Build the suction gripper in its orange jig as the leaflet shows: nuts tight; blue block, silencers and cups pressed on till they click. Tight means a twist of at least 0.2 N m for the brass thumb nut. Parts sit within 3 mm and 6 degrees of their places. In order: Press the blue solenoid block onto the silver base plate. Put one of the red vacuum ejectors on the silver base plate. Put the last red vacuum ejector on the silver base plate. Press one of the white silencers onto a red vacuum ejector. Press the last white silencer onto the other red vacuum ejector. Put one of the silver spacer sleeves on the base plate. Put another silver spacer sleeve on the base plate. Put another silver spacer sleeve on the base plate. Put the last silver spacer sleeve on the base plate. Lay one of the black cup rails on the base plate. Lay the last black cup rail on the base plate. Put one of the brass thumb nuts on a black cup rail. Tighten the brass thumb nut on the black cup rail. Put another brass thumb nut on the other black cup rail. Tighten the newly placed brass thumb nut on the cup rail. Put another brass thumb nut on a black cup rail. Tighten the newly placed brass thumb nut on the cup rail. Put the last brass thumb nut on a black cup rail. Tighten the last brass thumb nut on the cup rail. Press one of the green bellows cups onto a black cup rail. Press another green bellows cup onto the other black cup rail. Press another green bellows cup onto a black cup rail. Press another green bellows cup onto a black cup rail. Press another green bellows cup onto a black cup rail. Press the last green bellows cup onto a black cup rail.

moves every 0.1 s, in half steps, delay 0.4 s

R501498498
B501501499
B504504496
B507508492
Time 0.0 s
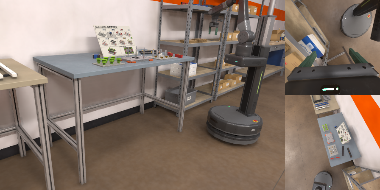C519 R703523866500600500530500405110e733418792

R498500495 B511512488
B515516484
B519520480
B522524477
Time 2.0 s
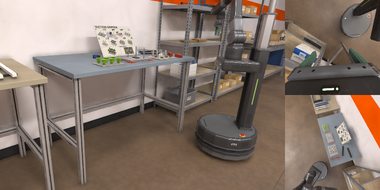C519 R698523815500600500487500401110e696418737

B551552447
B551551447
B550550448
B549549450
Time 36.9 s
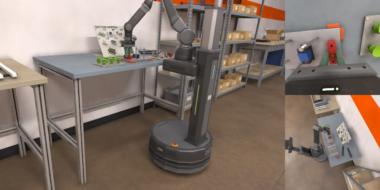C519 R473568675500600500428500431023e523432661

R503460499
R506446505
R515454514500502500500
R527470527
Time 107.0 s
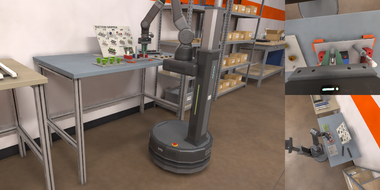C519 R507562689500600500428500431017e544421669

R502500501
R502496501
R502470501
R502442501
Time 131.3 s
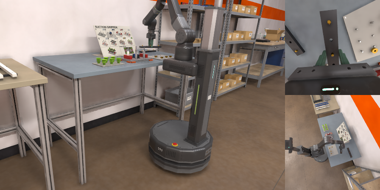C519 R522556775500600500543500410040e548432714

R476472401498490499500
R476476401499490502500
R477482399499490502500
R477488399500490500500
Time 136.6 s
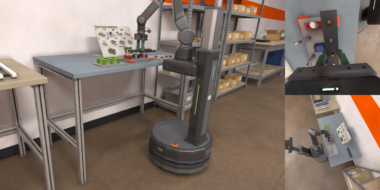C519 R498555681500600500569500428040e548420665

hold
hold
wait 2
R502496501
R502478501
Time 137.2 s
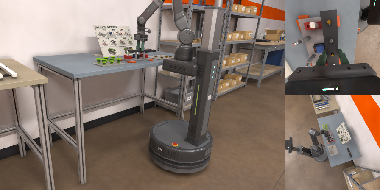C519 R498555681500600500569500428040e547420665

R502458501
R504456511
R506464528
R507478548
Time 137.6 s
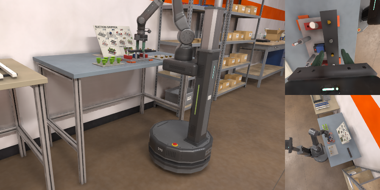C519 R498555681500600500569500428058e548420665

R509490567
R513498587
R515502599
R516506606
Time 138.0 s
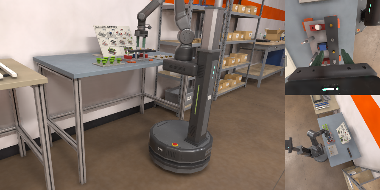C519 R499547684500600500569500428058e555417666

R516508606
R515508608
R515508608
R516508606
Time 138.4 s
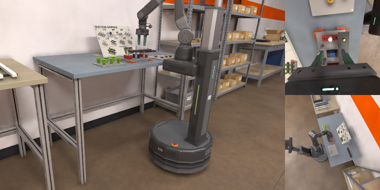C519 R501546701500600499569500428058e555418672

R516508606
R516508606
R516508606
R516508606
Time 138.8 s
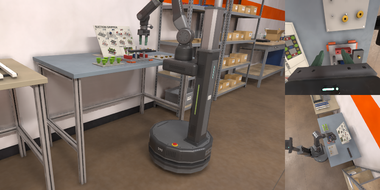C519 R504548725500600499569499428058e550420683

R516510606
R515510606
R515508604
R515508604
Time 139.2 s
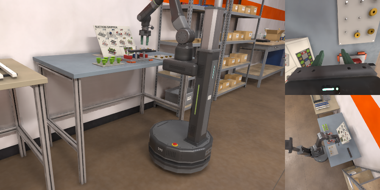C519 R507549748500600499569500428058e547425696

R515508604
R515508604
R515508604
R515508604
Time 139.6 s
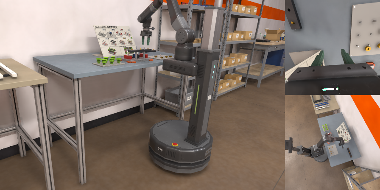C519 R511552771500600499569499428058e544432710

R515508604
R515510599
R515512592
R513516578
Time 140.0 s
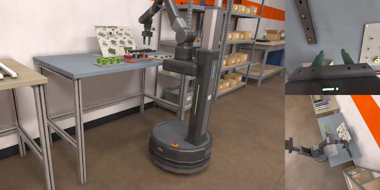C519 R514554794500600499569499428058e543441725

R510518565503498499500
R507522553
R505524540
R505524527
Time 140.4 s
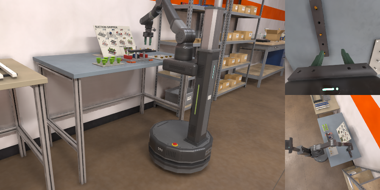C519 R517556816500600499569499428058e543454739

R503520517
R501516507
R501510503
R500506500
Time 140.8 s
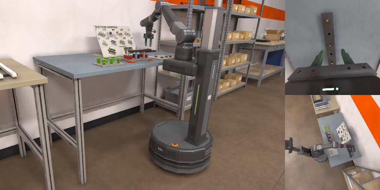C519 R519561829501600500570500429058e542465747

hold
hold
hold
hold
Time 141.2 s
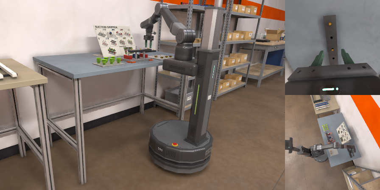C519 R519565832500600500570500428058e542469750

hold
R501498494
hold
R500496496
hold
R499498497
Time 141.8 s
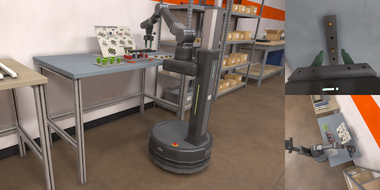C519 R519566832500600500570500429058e542470750

R499500497
R499510497
R499520497
R499532497
R499538497
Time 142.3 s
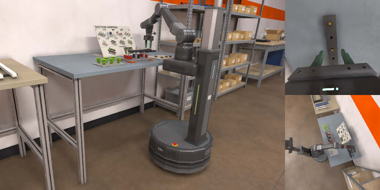C519 R519566831500600500570500429058e542469749

R499532497
R501518498
R501506498
hold
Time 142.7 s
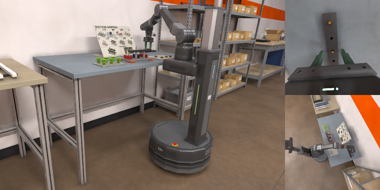C519 R519571831500600500570500429058e541471750

hold
R499498497499500502460
R499498497499500502460
R501498498500500500460
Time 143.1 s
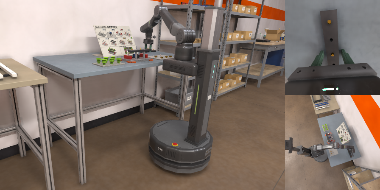C519 R519575831500600500570500429058e541474752

hold
R500496496500500500460
R499498497500500500490
R499498497500500500490
R501498498500500500490
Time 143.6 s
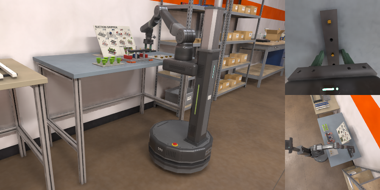C519 R519575831500600500570500428049e541474752

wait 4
R499472497
R499444497
R499422497
R501414494
R496410485
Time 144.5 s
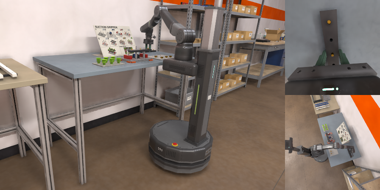C519 R519575831500600500570500429040e541474752

R493414470
R486426451
R482438433
R476450414
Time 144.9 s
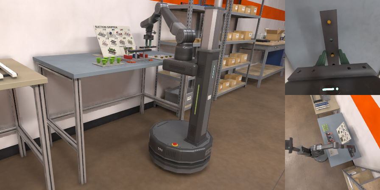C519 R519561831500600500570500428040e543467748

R473462402
R471476396
R471486396
R471492396
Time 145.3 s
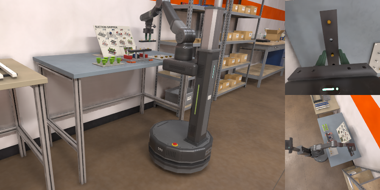C519 R516546822500600500570500428040e544454739

R471496396
R473496397
R473496397
R472498399
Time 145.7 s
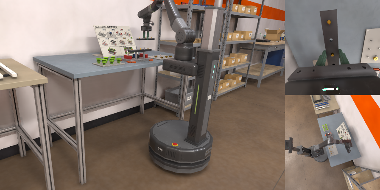C519 R510541800500600500570500428040e544440724

R472500399
R473498397
R471498396
R470498398
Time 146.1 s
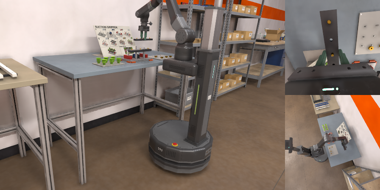C519 R504540778500600500570500428040e544432710

R472500399
R475500398
R475498398
R472498399
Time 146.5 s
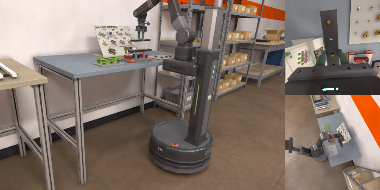C519 R497541756500600500570500428040e544427698

R472498399
R474500404
R477500411
R481500421
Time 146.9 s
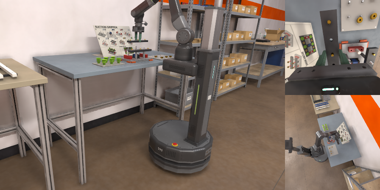C519 R491541734500600500570500428040e544423687

R484502434
R486502451
R490502462
R495502475
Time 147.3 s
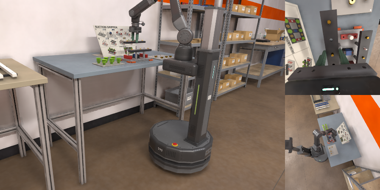C519 R485542713500600500570500428040e544422677

R497502483500502500500
R500502491
R500500496
R501502498
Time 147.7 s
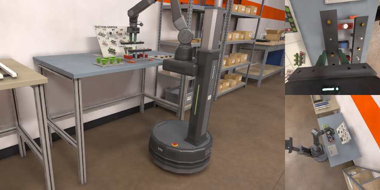C519 R481543701500600500570500428040e544422673

R503504499
R503504499
R503502499
R502500501
